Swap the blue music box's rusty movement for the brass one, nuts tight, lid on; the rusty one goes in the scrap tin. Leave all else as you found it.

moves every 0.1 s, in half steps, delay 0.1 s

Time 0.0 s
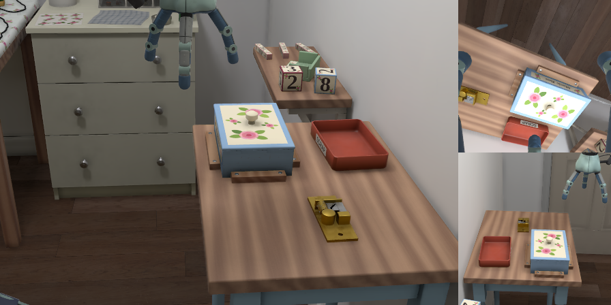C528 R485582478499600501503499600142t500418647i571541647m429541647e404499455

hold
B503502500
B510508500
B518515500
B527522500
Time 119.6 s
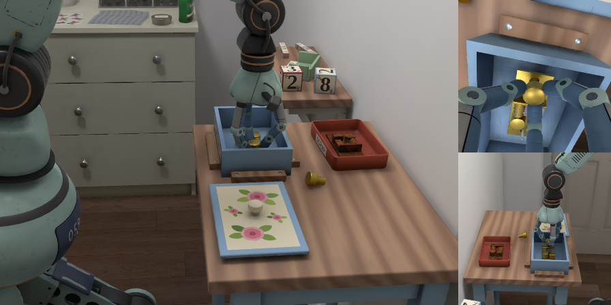C528 R514626494500600500404500528020t500481646i516510646m485509646e452504482

R500498500500608500500t500510496i487491493m511493494
R500498500500612500500t500511495i486490492m513492493
R500498500500614500500t500513494i484489490m515491491
R500498500500610500500t500514494i483489490m516490491
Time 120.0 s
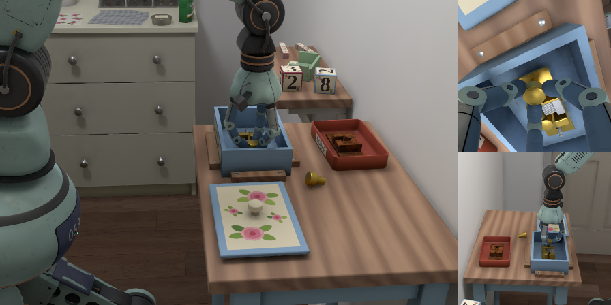C528 R514626494500600500454500589020t500481646i515509646m485509646e452504482

R500498500500610500500
R498498499501612498500
R498498499501612498500
R498498499500612500500t500510495i487491493m512493493
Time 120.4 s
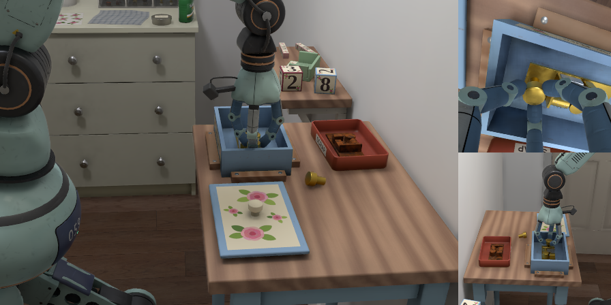C528 R515626494501600500534500594020t500481646i515509646m485509646e451504482

R499498502500612500500t500503499i496497498m504497498
R499498502501604498500t500499500i501500500m499500500
R497498500501566498500t500497500i503501500m498501500
R497500500502516501500t500496500i504502500m498502500
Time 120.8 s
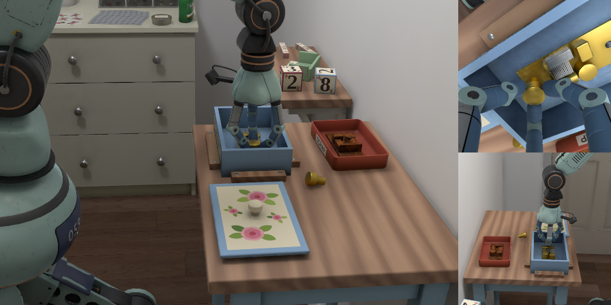C528 R515626494501600500590500543023t500480646i516510646m484509646e451504482

R500500500500458500500
R500500500500412500500t500499500i502501500m499500499
R500500500499392502500m498501500
R500500500499390502500t500499500i501500500
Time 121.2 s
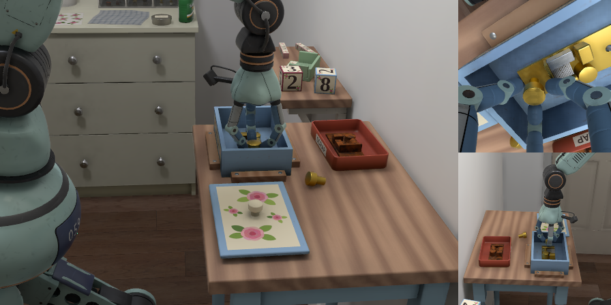C528 R514625494500600500567500575029t500477646i519512646m482511646e451504482

R500500500500388500500t500499500
R500500500500388500500i501501500m498501500
R500500500499390502500i501501500
R500500500499388502500
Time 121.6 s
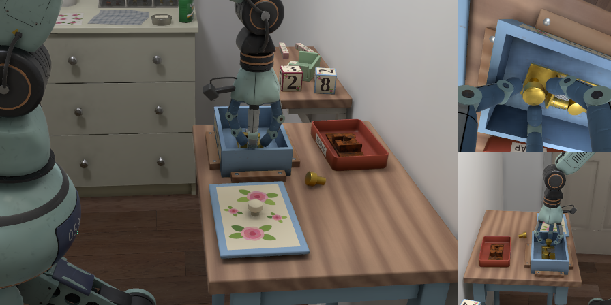C528 R514625494500600500488500599031t500476646i520512646m480512646e452504482

R500500500500390500500
R500500500500390500500t500504500i497498500m503498500
R500500500500390500500
R500500500500396500500
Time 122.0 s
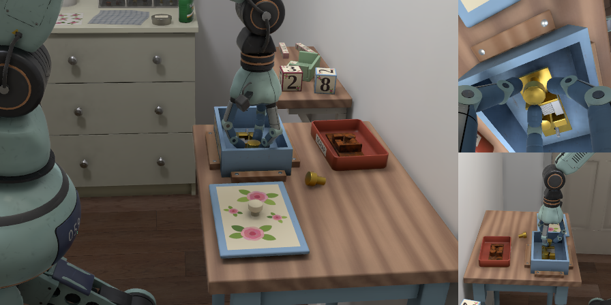C528 R514626494500600500419500559030t500478646i520512646m480512646e452504482

R500498500500434500500t500504500i496497500m503498500
R500498500498476499500t500504500m503498500
R500500500t500499500i497498500m503498500
R500500500500500500500t500503499i496497498m503498499
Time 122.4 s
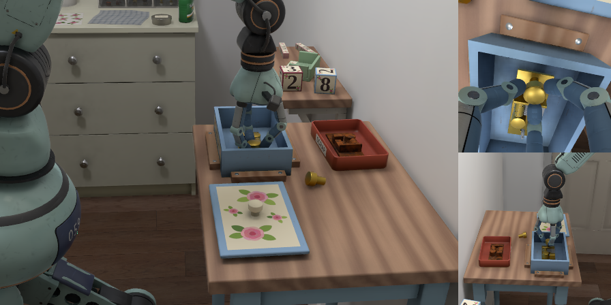C528 R514625494500600500403500523023t500481647i517510647m483510646e451504482

Rt500508496i489493494m509495495
Rt500511495i487492493m512494494
R500500500500508500500i488492493m511494494
R500500500500546500500
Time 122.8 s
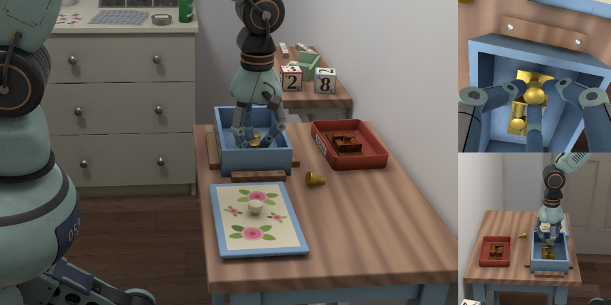C528 R514625494500600500403500523021t500482646i516510646m485509646e451504482

R500500500500588500500
R500500500501608498500t500510496i487492493m511493494
R500500500501610498500t500511495i486491492m513492493
R500500500500612500500t500513494i484490491m515491492
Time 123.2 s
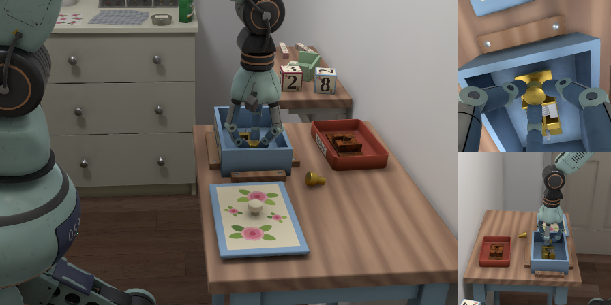C528 R514625494500600500436500577020t500482646i516509646m485509646e451504482

R500500500500614500500i483490490m516491491
R500500500501612498500t500514493
R499500502501610498500m515491491
R499500502502612501500
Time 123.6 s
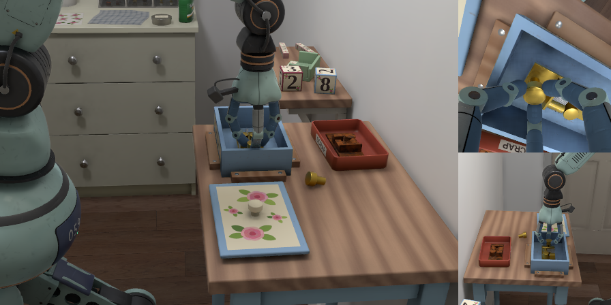C528 R515626494501600500514500599020t500482646i515509646m485509645e451504482

R500500500502612501500t500510495i487492493m512493493
R500500500501612498500t500504498i496497498m504498498
R499500502501602498500t500499500i501501500m499501500
R499500502500566500500t500497500i503502500m497502500
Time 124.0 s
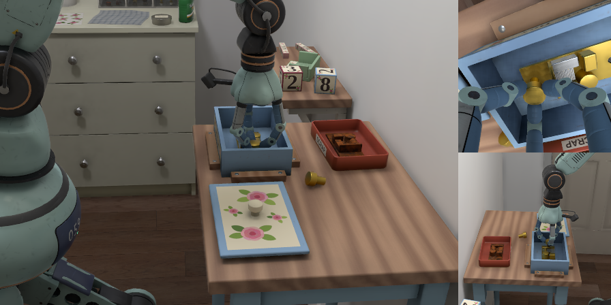C528 R515626494500600500583500556021t500481646i516509646m484509646e451504482

R500500500500516500500t500496500i503502500
R500500500500458500500m498501500
R500500500500412500500t500499500
R500500500499392502500t500499500i502501500m498501500
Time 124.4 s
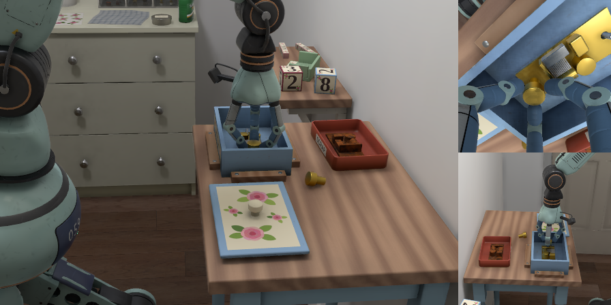C528 R514626494500600500585500552028t500478646i518511646m482511646e451504482

R500500500499390502500m498501501
R500500500500388500500t500499501i502501501
R500498500500388500500t500499501
R500498500500388500500
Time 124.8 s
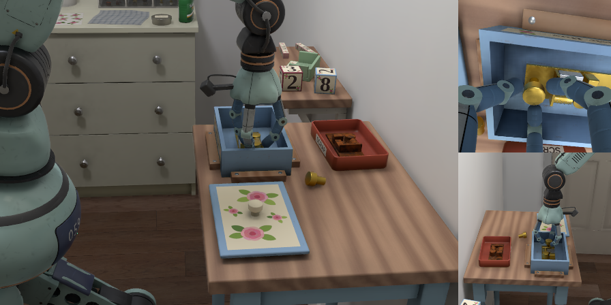C528 R514626494500600500510500600031t500476646i520512646m479512646e451504482

R500500500500390500500
R500500500497386500500
R500500500497388500500t500505500i495497500m504497500
R500500500500390500500
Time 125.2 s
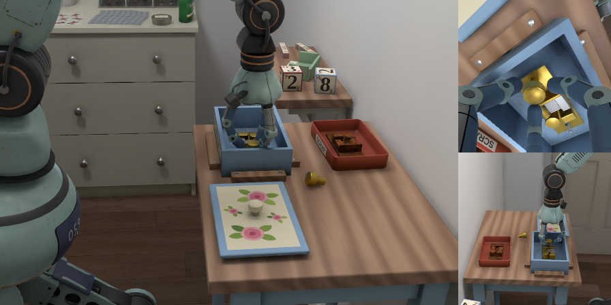C528 R514625494500600500433500574032t500476647i521513647m479512647e451504482

R500500500500396500500t500506500i495497500m504497500
R500500500500436500500t500505500i496497500m505498500
R500500500500478500500t500506497i493495496m507497497
R500500500500496500500t500511495i487490492m513493493
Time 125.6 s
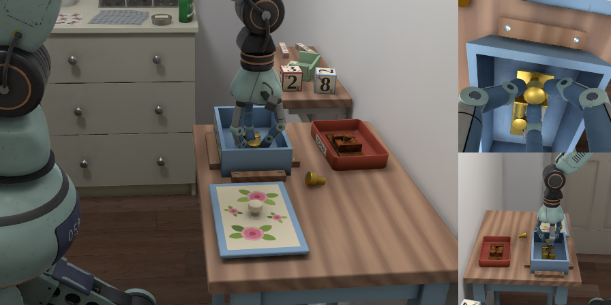C528 R514625494500600500403500523023t500481648i516511648m483509647e451504482

hold
Rt500510495
R500500500500504500500t500512494i485489491m514492492
R500500500500522500500t500520489i476484483m523487484
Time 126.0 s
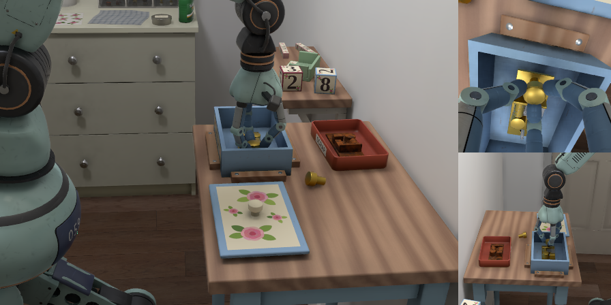C528 R514625494500600500403500523020t500482646i515510647m485508646e452504482

R500498500500540500500t500523486i472482479m527485480
R500498500500550500500
R500498500500552500500
R500498500500552500500t500522487m525483481
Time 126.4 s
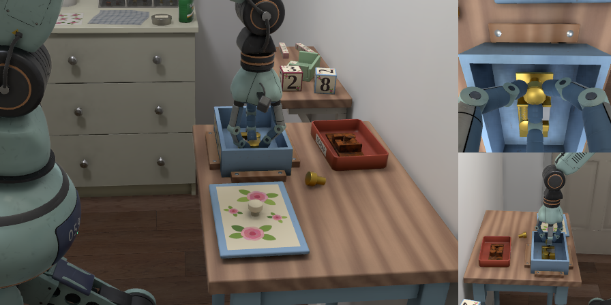C528 R514626494500600500411500546019t500483646i516509646m486509645e452504482

R500498500500550500500
R498498499501550498500
R497498500501550498500
R497498500500550500500t500524486i469483477m526482480
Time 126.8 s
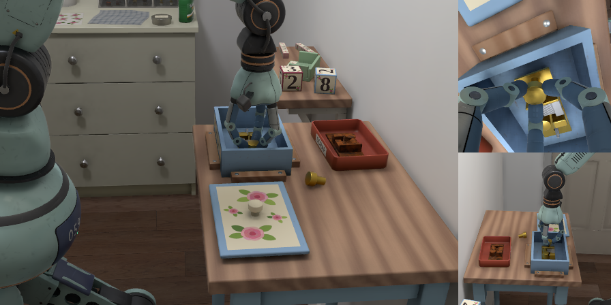C528 R515626494500600500439500579019t500482646i516508646m486509645e451504482

R500498500500552500500t500527483i466482473m529480476
R498498499500552500500t500530481i463481469m531478472
R497498500500552500500t500531479i461480466m532477470
R497498500500552500500i461481466
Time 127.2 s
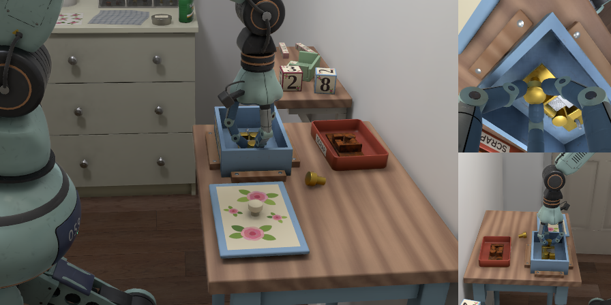C528 R515626494500600500473500596018t500483646i516507646m488510645e452504483

R497498500500550500500m531476470
R497498500502538501500
R496498499502526501500i459483466m529474471
R494498501500518500500
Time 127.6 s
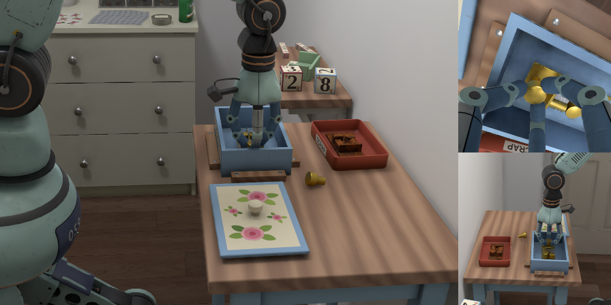C528 R515626494500600500504500600018t500483645i518506646m490511645e452504482

R494498501500518500500t501531480i458485466m527473471
R498500499500498500500
hold
Rt501531480i458485466m527472471
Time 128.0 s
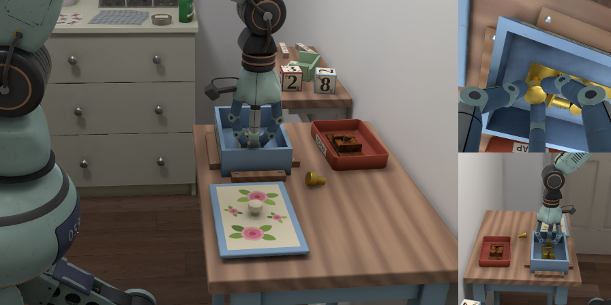C528 R515626493500600500508500600018t500483645i517507646m489510645e452504482

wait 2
Rt501523487i468487478m521478481
R499498502t500507497i489496496m507493496
Rt500499500i501501500m499501500
Rt500497500i502502500m497502500
Rt500496500i503503500m496502500
hold
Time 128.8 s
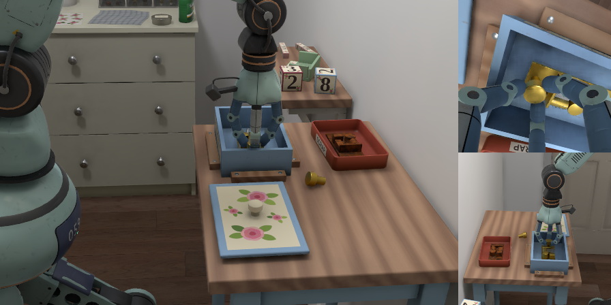C528 R515626494500600500508500600023t500480646i520507647m487512645e452504483

hold
Rt500499500i501502500m496501500
Rt500499500i500502500m495500501
Rt500498500i500502500
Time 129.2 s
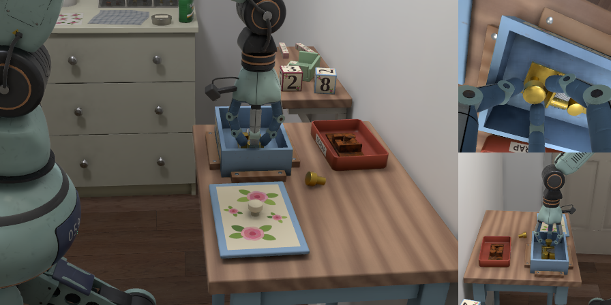C528 R515626494500600500508500600030t500477646i522510647m482513646e452504483

Ri500502500m497499501
R500498500
R500494500m498500500
R501476498500502500500m499500500
R506460495500510500500
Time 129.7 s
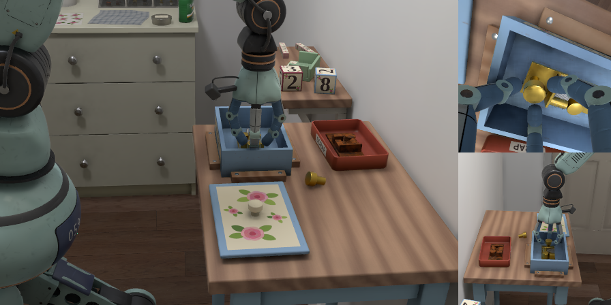C528 R515624494500600500508500600033t500475646i522512647m479512646e450503482

R521452483500530500500
R537458472500552500500
R546472466500564500500
R549486466500568500500
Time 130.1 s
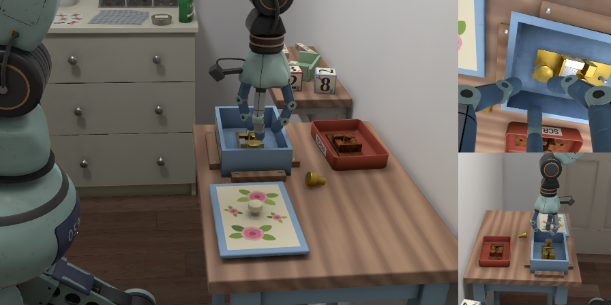C528 R520615489500600500535500594034t500475646i522512647m479512646e450503481

R549496466501568498500
R547500465500566497500
R546502466498566499500
R546506466500568500500
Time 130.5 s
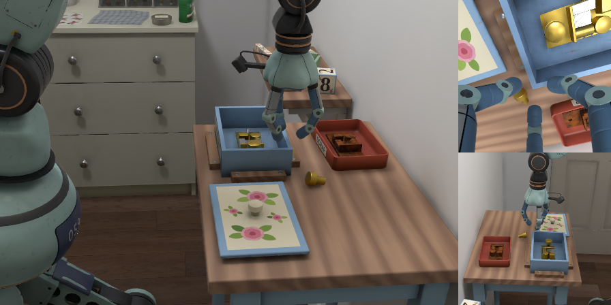C528 R531614482500600500576500565034t500475646i522512647m479512646e457507479

R545520468501564498500
R540530472500554500500
R525536481498536499500
R510534492498516499500
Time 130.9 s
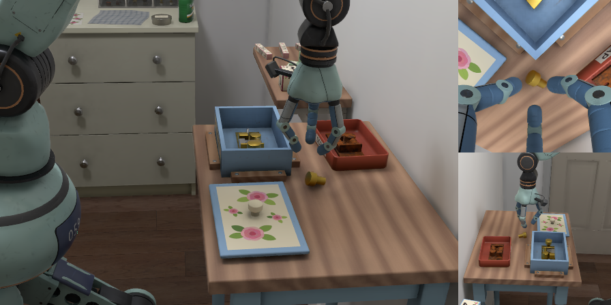C528 R540619475499600500597501526034t500475646i522512647m479512646e466512478

R501520498501506498500
R500506500
hold
hold
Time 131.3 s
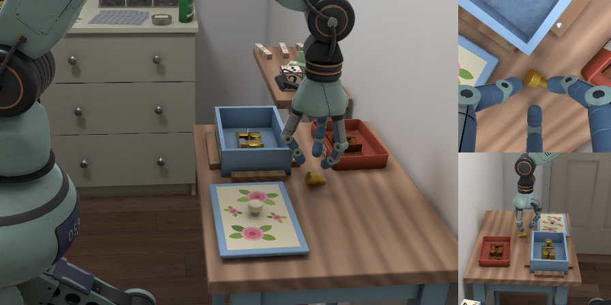C528 R541622475500600500598500521034t500475646i522512647m479512646e467513477

R500516500498504499500
R501534498498508499500
R501536498499506502500
R500530500
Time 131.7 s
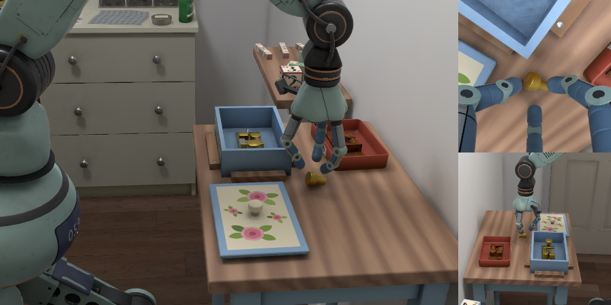C528 R541627475500600500598500517034t500475646i522512647m479512646e470515477

R500526500
R498524499
R500514500
R500504500
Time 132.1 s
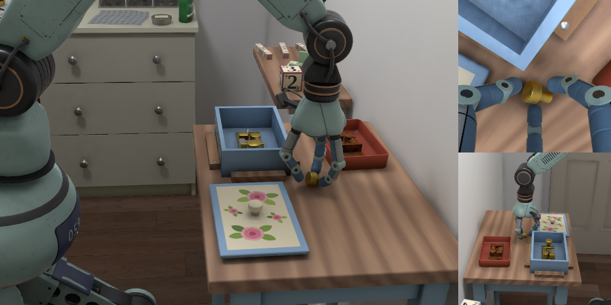C528 R541632475500600499599500517034t500475646i522512647m479512646e472517477

hold
Rt500505500i495497500m505497500
Rt500504500i496498499m503498499
Rt500511496i484491493m515491493
Rt500504500i496498500m504498500
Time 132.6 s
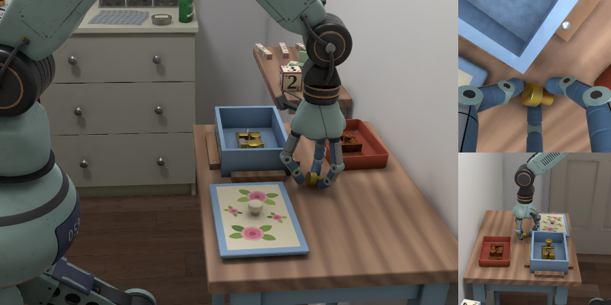C528 R541633475500600499599500517026t500479646i518510646m482510646e472517477

hold
Rt500506498i494496497m506496497
Rt500518490i479487485m521487485
Rt500527482i468481472m532481472
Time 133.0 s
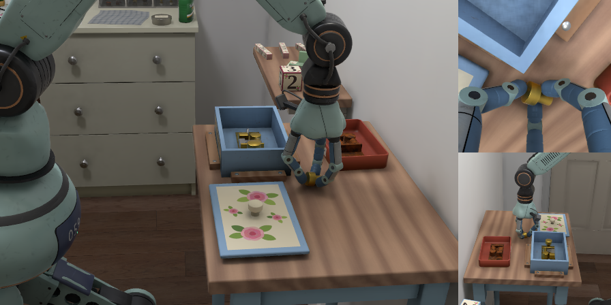C528 R541632475500600499599500517017t500482646i513508645m486508645e472517477

Ri470483475m530482475
Rm529483476
hold
hold
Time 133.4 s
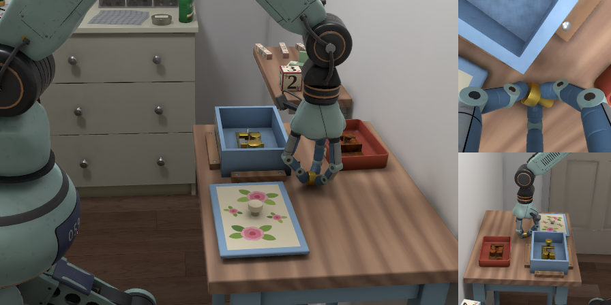C528 R541633475500600499599500517013t500484644i512507644m488508643e472517477

R501480498500496500500m528482476
R505464493500486500500
R509470484500466500500
R513484475500446500500
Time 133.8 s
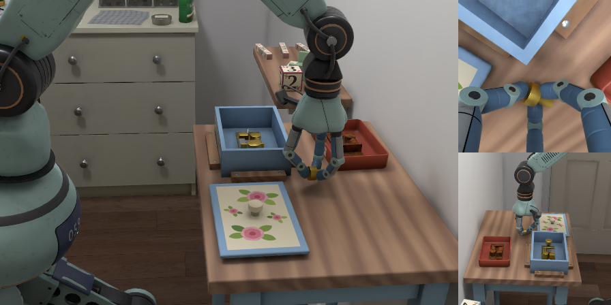C528 R541628474500600499597500525013t500484644i512507644m488507643e470515477

R516494470500436500500
R517498468500434500500i472483477
R516500470499432502500
R516500470500432500500
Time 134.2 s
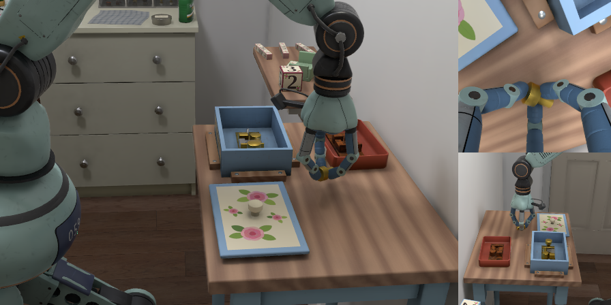C528 R545627467500600500575500566013t500484644i512507644m488507643e472517474

R519500469500432500500
R516500470498434499500
R513506475498444499500
R511514481500454500500
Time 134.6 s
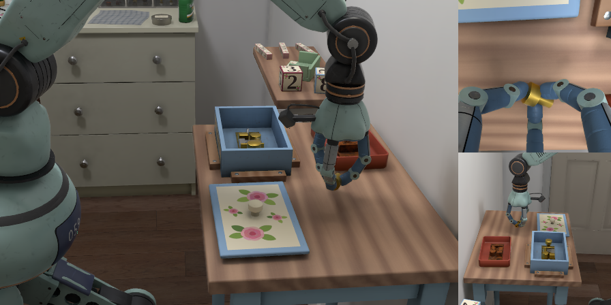C528 R548627461501600500539500592013t500484644i512507644m488507643e474519472

R508524489499474502500
R503526495498490499500
R500516500
R500506500500500500500
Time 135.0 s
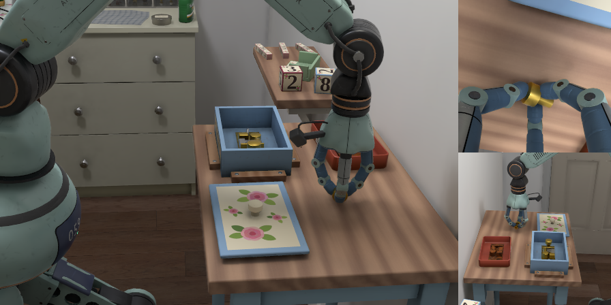C528 R550632459501600500517500599013t500484644i512507644m488507643e477522471

R500500500
hold
Ri473483478m528481475
R500502500
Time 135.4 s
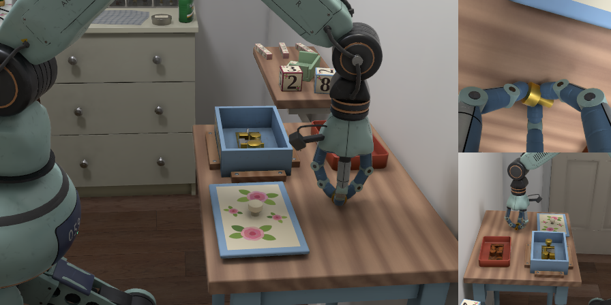C528 R550632459501600500517500599013t500484644i512507644m488507643e477522471

R500506500
R500508500
R500508500
R500506500
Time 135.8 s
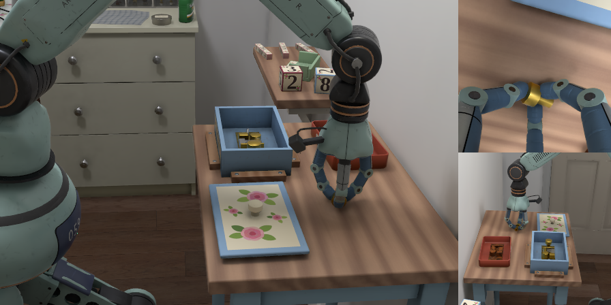C528 R550633458501600500517500599013t500484644i512507644m488507643e478523471

R500500500
hold
R500500500
hold
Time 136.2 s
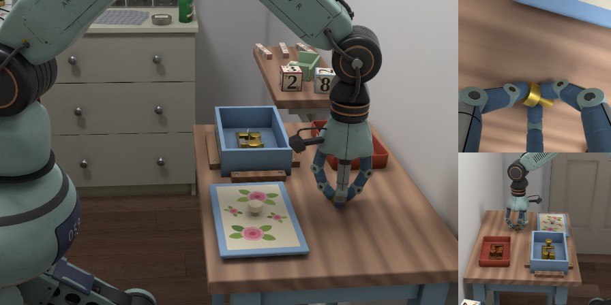C528 R550633459501600500517500599014t500484644i512507644m488507643e478523471

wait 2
Rt500515492i484490490m517488488
Rt500501499i498499499m502499499
Rt500498500i501501500m499501500
R500500500t500496500i503502500m497502500
Ri503502500
Rm498501500
Rm498501500
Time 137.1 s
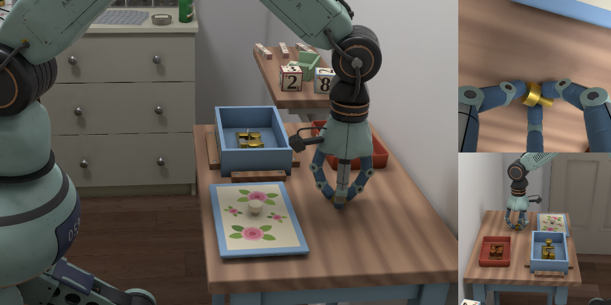C528 R550633459501600500517500599021t500480644i515509644m485509643e478523471

Ri503501500m498501500
Rt500498501i504502501m496502501
Rt500497501i504502501m496502502
Rt500496502i504502502m496502503
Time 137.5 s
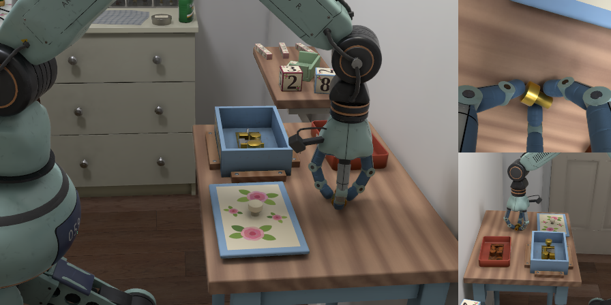C528 R550633459501600500517500599026t500478645i518511645m482511644e478523471

R500498500m497502502
R500490500502504501500t500498501i502501501m497501501
R498474499504512501500
R500466497508528499500t500499500
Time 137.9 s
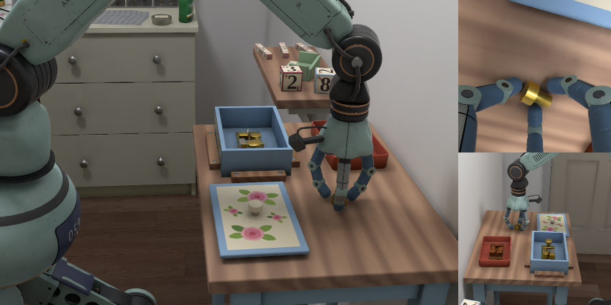C528 R550631459500600501520499598034t500475646i521512646m478513646e477522471

R499470494513546499500i501501500
R499476492517560500500
R499482492519566504500
R499490492520564507500
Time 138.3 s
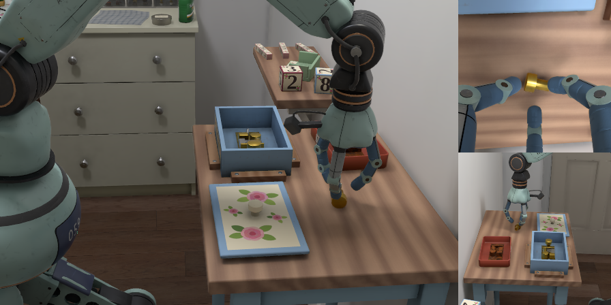C528 R550625458502600509548491587035t500474646i522513646m478513646e474520469

R499494492520564507500
R499494492520564509500
R499494492522564511500
R499498492522564513500
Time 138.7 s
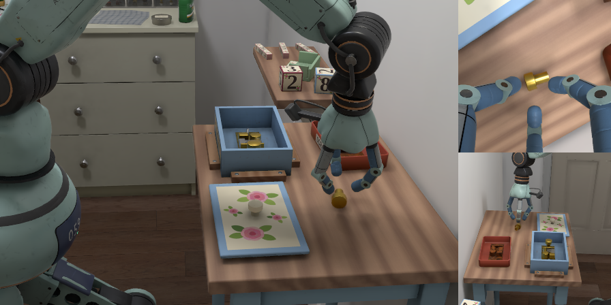C528 R549623456504597524587485546036t500474646i522513646m478513646e474521464

R499500492521562515500
R499500492522562518500
R499500492522560521500
R497500493523560523500
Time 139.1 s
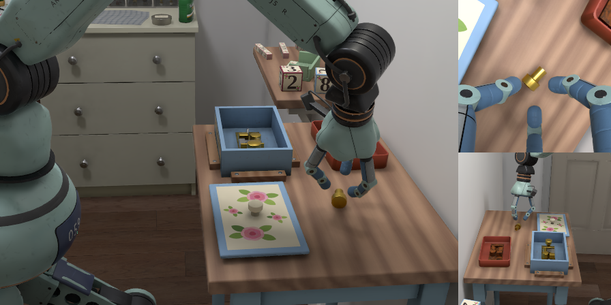C528 R549623455507593537600493499036t500474646i522513646m478513646e475522460

R499500492523558523500
R499502492523558526500
R499504492524558529500
R497502493525556530500
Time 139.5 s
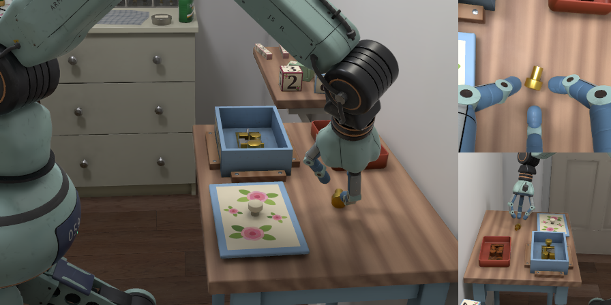C528 R549623453508587549589516457036t500474646i522513646m478513646e476525455

R497502493524554532500
R499502492525554534500
R499502492525552534500
R497504493525552537500
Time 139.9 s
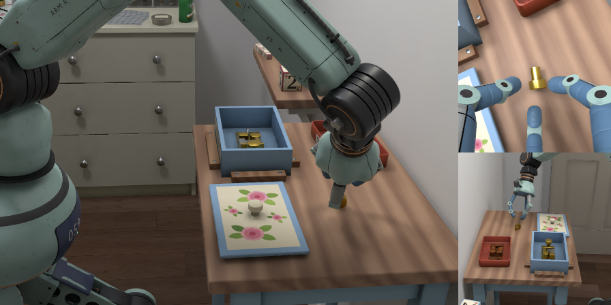C528 R549623452510579561558545432036t500474646i522513646m478513646e478529451

R497504493524550539500
R499506492524546539500
R499506494526544540500
R499510494522538535500
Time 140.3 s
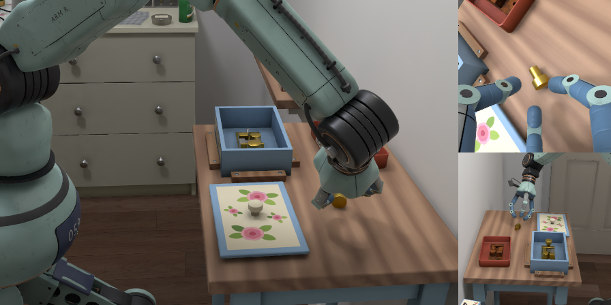C528 R548623451512570570514569429036t500474646i522513646m478513646e479534446

R501510496516528526500
R500508497510516517500
hold
hold
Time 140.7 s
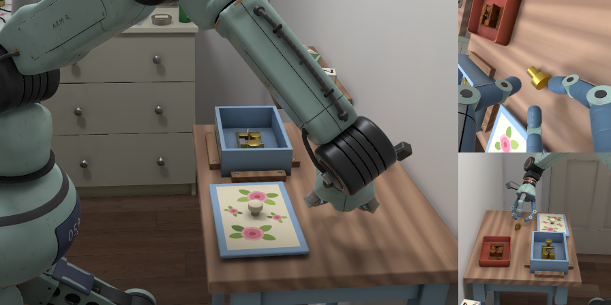C528 R548625450513564575489577437036t500474646i522513646m478513646e480536444

R499502502500500500500
hold
R501506506
R504516515500498500500
